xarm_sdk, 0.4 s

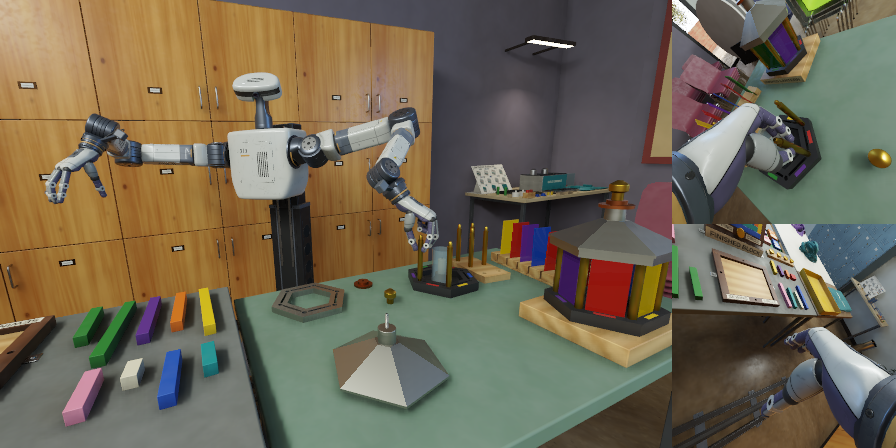R 601 -271 283, 0 0 -100, 100 0 0, 96, tips 15 -12 123, 21 106 124, 4 106 125, -13 107 122, -28 104 102. L 337 650 122, 2 1 -100, -1 -100 -1, 6, tips 16 -35 124, 24 -56 125, 7 -55 125, -10 -42 58, -21 -41 53. Base. Camera 1184 739 368, -91 -36 -21, -36 93 -4
right.set_servo_cartesian([601.1, -270.5, 282.6, -180.0, 0.0, 90.0])
right.set_gripper_position(850)
right.move_thumb(15.0, -12.0, 123.1)
right.move_index(21.1, 105.6, 124.2)
right.move_middle(4.0, 106.3, 125.3)
right.move_ring(-12.5, 106.7, 121.6)
right.move_little(-28.1, 104.4, 102.2)
left.set_servo_cartesian([336.7, 650.4, 122.1, -179.4, -1.2, -0.3])
left.set_gripper_position(53)
left.move_thumb(15.8, -34.8, 123.9)
left.move_index(24.1, -56.3, 125.4)
left.move_middle(6.5, -55.3, 125.0)
left.move_ring(-10.1, -42.1, 58.4)
left.move_little(-21.4, -41.3, 53.0)
base.move(0.0, 0.0, 0.0)

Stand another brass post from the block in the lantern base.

left.set_servo_cartesian([336.5, 650.2, 114.6, -179.5, -1.2, -0.4])
left.set_gripper_position(0)
left.move_thumb(16.3, -39.3, 122.5)
left.move_index(23.0, -52.7, 124.0)
left.move_middle(6.4, -53.4, 125.2)
left.move_ring(-10.2, -42.0, 58.3)
left.move_little(-20.9, -41.4, 53.2)
